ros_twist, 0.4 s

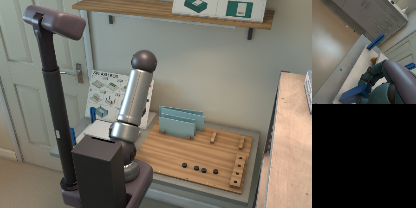R 397 194 131, 2 1 -100, -2 100 1, 16, tips 15 32 123, 23 63 125, 3 63 124, -10 43 56, -22 42 51. Base. Camera -816 -474 1202, 80 30 -53, 35 -94 -1

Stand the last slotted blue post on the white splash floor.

twist: {linear: {x: -0.001, y: 0.000, z: -0.022}, angular: {x: 0.01, y: -0.01, z: 0.00}}
gripper: {position: 0.001}
thumb: {thumb_x: 0.002, thumb_y: 0.004, thumb_z: -0.004}
index: {index_x: 0.000, index_y: 0.000, index_z: 0.000}
middle: {middle_x: 0.002, middle_y: 0.005, middle_z: 0.004}
ring: {ring_x: 0.000, ring_y: 0.000, ring_z: 0.000}
little: {little_x: 0.000, little_y: 0.000, little_z: 0.000}
cmd_vel: {linear: {x: 0.000, y: 0.000}, angular: {z: 0.000}}
